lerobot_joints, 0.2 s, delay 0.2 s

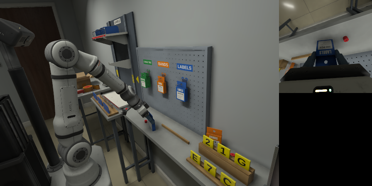R joints -23 4 135 -45 20 69, 480 116 67, 49 -6 -87, 11 99 0, 63. Torso joints 330. Base. Camera 170 -624 543, 32 88 -35, 92 -38 -13
{"j1.pos": -22.5, "j2.pos": 4.0, "j3.pos": 135.2, "j4.pos": -45.1, "j5.pos": 19.9, "j6.pos": 68.7, "grip.pos": 58, "t1.pos": 329.8, "forward.pos": 0.0, "left.pos": 0.0, "turn_left.pos": 0.0}

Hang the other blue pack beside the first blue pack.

{"j1.pos": -22.1, "j2.pos": 2.1, "j3.pos": 134.3, "j4.pos": -39.6, "j5.pos": 21.8, "j6.pos": 62.3, "grip.pos": 55, "t1.pos": 329.8, "forward.pos": 0.1, "left.pos": 0.0, "turn_left.pos": 0.0}
